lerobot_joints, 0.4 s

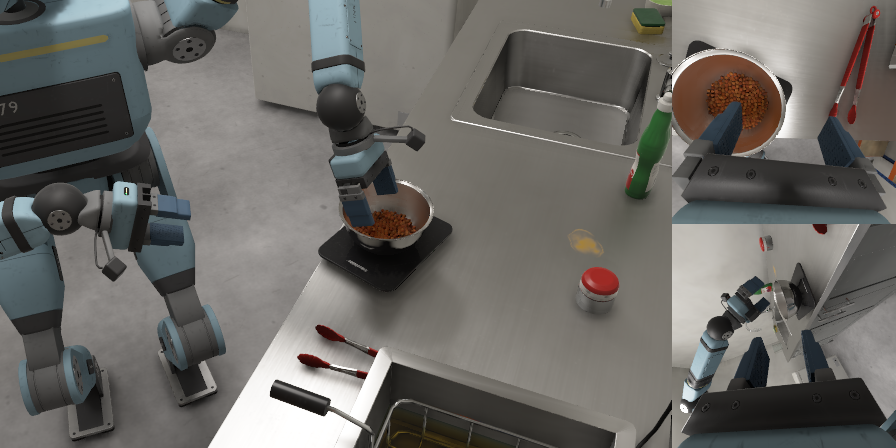R joints 76 18 -78 107 -113 31 -77, 518 154 199, 17 92 -34, -6 -34 -94, 42. L joints -24 147 0 114 105 -33 87, 563 467 170, 36 18 -92, 67 -74 11, 94. Torso joints 278. Camera 1401 62 956, -69 28 -67, 38 92 -1
{"right_j1.pos": 76.0, "right_j2.pos": 18.2, "right_j3.pos": -78.5, "right_j4.pos": 106.8, "right_j5.pos": -113.0, "right_j6.pos": 31.1, "right_j7.pos": -77.3, "right_grip.pos": 45, "left_j1.pos": -24.5, "left_j2.pos": 146.8, "left_j3.pos": -0.3, "left_j4.pos": 114.5, "left_j5.pos": 104.6, "left_j6.pos": -32.9, "left_j7.pos": 86.6, "left_grip.pos": 100, "t1.pos": 277.9}

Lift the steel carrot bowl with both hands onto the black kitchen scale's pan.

{"right_j1.pos": 77.1, "right_j2.pos": 24.5, "right_j3.pos": -78.5, "right_j4.pos": 109.1, "right_j5.pos": -104.6, "right_j6.pos": 29.6, "right_j7.pos": -84.2, "right_grip.pos": 45, "left_j1.pos": -30.3, "left_j2.pos": 146.6, "left_j3.pos": 11.0, "left_j4.pos": 112.3, "left_j5.pos": 103.8, "left_j6.pos": -46.6, "left_j7.pos": 108.2, "left_grip.pos": 100, "t1.pos": 278.2}
